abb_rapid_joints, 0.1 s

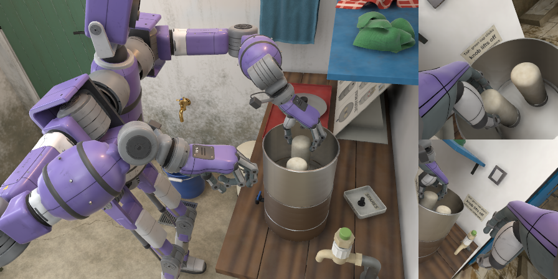R joints 126 94 -90 134 -102 56 -149, 414 -282 391, 30 9 -95, 91 26 31, 42, tips 15 18 124, 23 75 126, 6 75 125, -10 40 66. L joints 98 22 -78 97 52 -82 61, 538 -19 276, 0 1 -100, -98 21 0, 44, tips 15 -19 124, 24 -78 125, 6 -78 125, -10 -40 63. Torso joints 504. Base. Camera 538 -721 921, -26 70 -66, 96 25 -12
T_ROB_R: MoveAbsJ [125.8,93.8,-89.7,134.1,-101.9,56.0,-149.3], vmax, fine, tool0;
T_ROB_R: g_MoveTo 42.0;
T_ROB_R: Set_thumb [14.9,18.1,124.2];
T_ROB_R: Set_index [23.4,74.7,125.7];
T_ROB_R: Set_middle [6.5,75.5,125.1];
T_ROB_R: Set_ring [-9.9,40.2,66.4];
T_ROB_L: MoveAbsJ [98.1,21.5,-77.8,96.6,51.8,-82.4,60.7], vmax, fine, tool0;
T_ROB_L: g_MoveTo 44.1;
T_ROB_L: Set_thumb [15.3,-18.7,124.5];
T_ROB_L: Set_index [23.6,-78.2,125.3];
T_ROB_L: Set_middle [6.0,-77.5,125.0];
T_ROB_L: Set_ring [-10.1,-40.4,63.2];
Set_torso [503.6];
Set_base [0.0,0.0,0.0];

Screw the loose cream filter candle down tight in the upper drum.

T_ROB_R: MoveAbsJ [125.8,93.8,-89.7,134.0,-101.9,56.0,-149.4], vmax, fine, tool0;
T_ROB_R: g_MoveTo 41.7;
T_ROB_R: Set_thumb [15.1,17.9,124.2];
T_ROB_R: Set_middle [6.4,74.6,125.2];
T_ROB_R: Set_ring [-9.9,40.2,66.5];
T_ROB_L: MoveAbsJ [96.4,25.9,-74.8,93.3,65.7,-68.7,27.8], vmax, fine, tool0;
T_ROB_L: g_MoveTo 29.1;
T_ROB_L: Set_thumb [16.3,-30.7,122.5];
T_ROB_L: Set_index [22.6,-73.2,125.2];
T_ROB_L: Set_middle [6.0,-72.5,124.0];
T_ROB_L: Set_ring [-10.1,-40.4,61.6];
Set_base [-0.1,0.0,0.0];
